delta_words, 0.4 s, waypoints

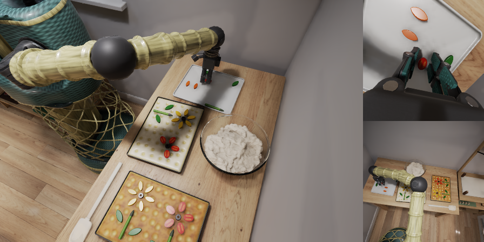R 97 765 780, -9 100 2, 22 0 98, 32. Camera 802, -3 83 56, 100 4 0

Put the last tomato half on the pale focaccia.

R down 13 tipaway 0 open 1
